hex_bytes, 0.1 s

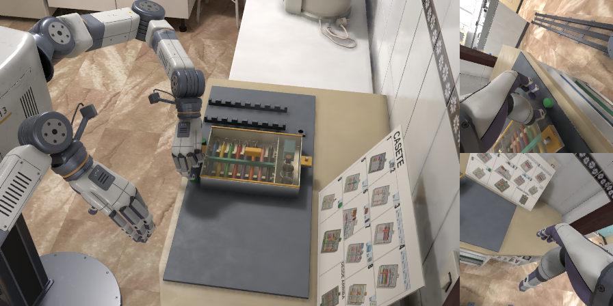R -190 810 637, 0 100 0, 94 0 -33, 96, tips 15 -12 123, 21 106 124, 4 106 125, -13 107 122, -28 104 102. L -78 1028 974, 29 95 -9, 30 0 95, 26, tips 15 -26 125, 21 -67 125, 4 -68 125, -9 -33 67, -20 -34 60. Base. Camera 1078, 1 71 71, 100 -2 0

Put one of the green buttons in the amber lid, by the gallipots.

800800800800800800000800800800800800800800800800800800800800800800800800800800800800BA0800800800800800800800800800800800800800800800800800800
